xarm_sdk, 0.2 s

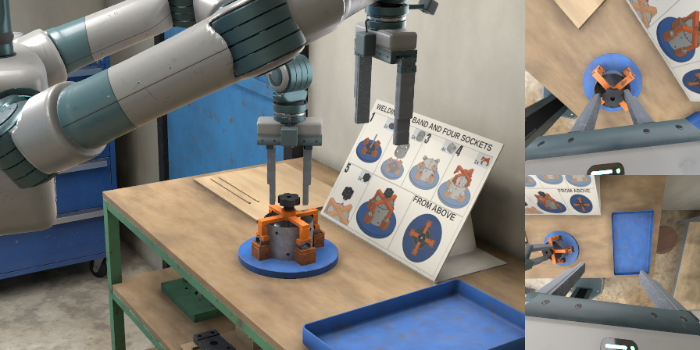R 642 -319 363, 0 0 -100, 0 -100 0, 128. L 604 -10 134, 0 -1 -100, 92 -39 0, 56. Camera -34 -1571 751, 33 89 -32, 94 -35 0
right.set_servo_cartesian([641.5, -319.3, 362.6, -179.9, 0.1, 0.0])
right.set_gripper_position(850)
left.set_servo_cartesian([604.3, -10.1, 134.0, 179.9, 0.3, 66.8])
left.set_gripper_position(370)

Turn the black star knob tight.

right.set_servo_cartesian([641.6, -319.4, 362.5, -179.9, 0.1, 0.0])
left.set_servo_cartesian([604.1, -9.7, 134.0, 180.0, 0.3, 80.3])
